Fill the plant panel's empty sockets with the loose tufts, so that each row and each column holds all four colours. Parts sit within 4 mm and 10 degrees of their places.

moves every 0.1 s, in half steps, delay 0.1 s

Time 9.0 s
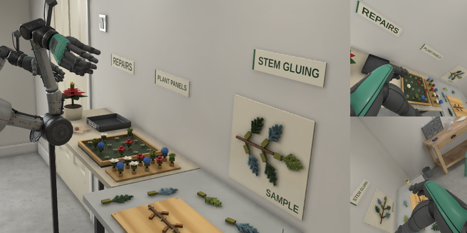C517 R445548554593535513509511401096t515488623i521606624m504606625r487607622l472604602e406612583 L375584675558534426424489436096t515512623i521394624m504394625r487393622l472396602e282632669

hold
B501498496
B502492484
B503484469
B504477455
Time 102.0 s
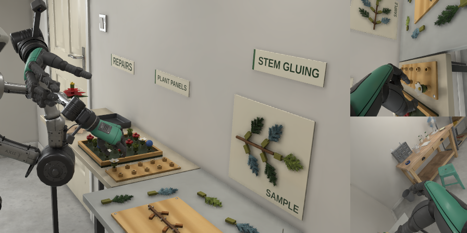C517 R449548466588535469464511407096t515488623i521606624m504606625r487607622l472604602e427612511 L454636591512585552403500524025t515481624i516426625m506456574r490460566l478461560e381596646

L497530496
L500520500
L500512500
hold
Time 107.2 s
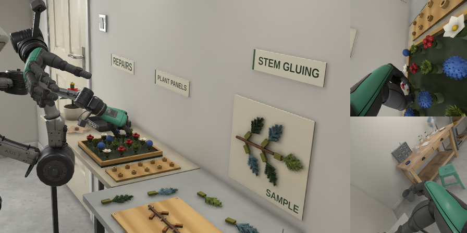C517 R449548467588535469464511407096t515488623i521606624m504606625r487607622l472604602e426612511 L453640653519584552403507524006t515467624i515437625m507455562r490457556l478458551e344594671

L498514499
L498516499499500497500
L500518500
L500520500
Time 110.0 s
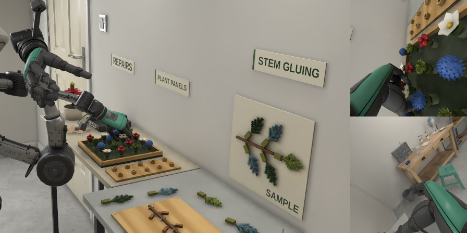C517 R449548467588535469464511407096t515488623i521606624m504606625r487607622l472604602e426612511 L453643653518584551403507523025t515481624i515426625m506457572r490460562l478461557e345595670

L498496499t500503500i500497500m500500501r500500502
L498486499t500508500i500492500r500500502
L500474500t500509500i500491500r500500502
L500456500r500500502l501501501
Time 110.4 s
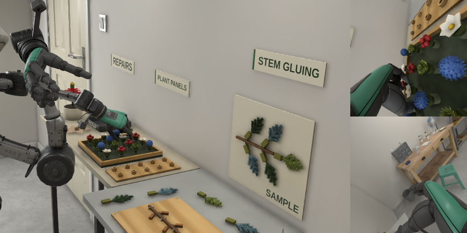C517 R449548467588535469464511407096t515488623i521606624m504606625r487607622l472604602e426612511 L453641653518584551403507523032t515486624i515420625m506457574r490460564l478460559e344595670

L497438501
L494420499
L487410494e497468505
L478404491e492462507
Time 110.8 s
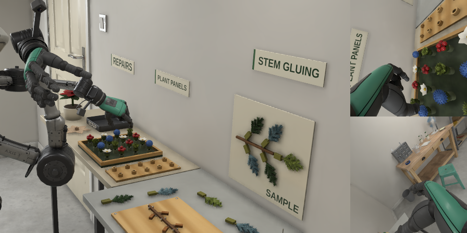C517 R449548467588535469464511407096t515488623i521606624m504606625r487607622l472604602e426612511 L452626652519584551403507524039t515490624i515416625m506457574r490460566l479461560e344591671

L468408488
L453422481
L440440477
L436466475
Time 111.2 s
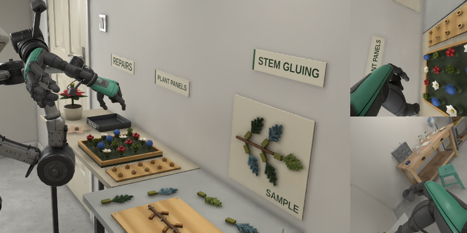C517 R449548467588535469464511407096t515488623i521606624m504606625r487607622l472604602e427612511 L443608649519584551403507524039t515490624i515416625m506457574r490460566l479461560e341584673

L438490476
L445500479
L457502483
L470500488
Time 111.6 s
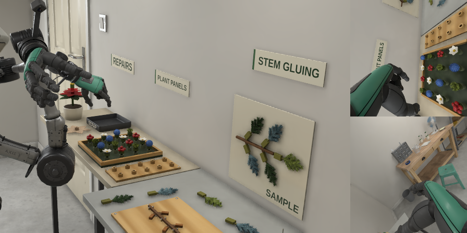C517 R449548467588535469464511407096t515488623i521606624m504606625r487607622l472604602e427612511 L431605644519584552403507524039t515490624i515416625m506457574r490460566l479461560e332582674

L479500492
L488500496
hold
hold
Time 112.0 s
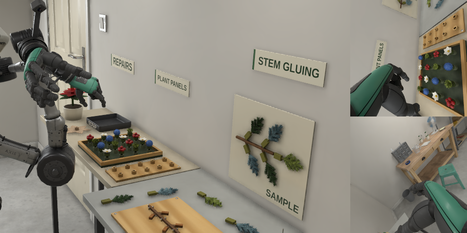C517 R449548467588535469464511407096t515488623i521606624m504606625r487607622l472604602e427612511 L427605642519584551403507524039t515490624i515416625m506457574r490460566l479461560e329582674

hold
hold
hold
hold
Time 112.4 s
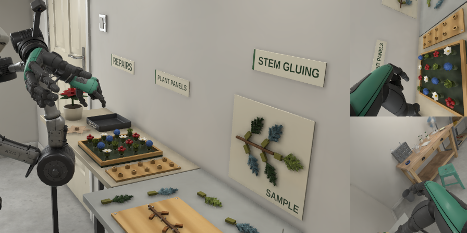C517 R449548467588535469464511407096t515488623i521606624m504606625r487607622l472604602e427612511 L427605642519584551403507524039t515490624i515416625m506457574r490460566l479461560e329582674

hold
hold
hold
hold
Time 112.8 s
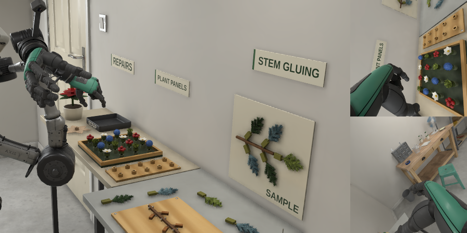C517 R449548467588535469464511407096t515488623i521606624m504606625r487607622l472604602e427612511 L427605642519584551403507524039t515490624i515416625m506457574r490460566l479461560e329582674

done
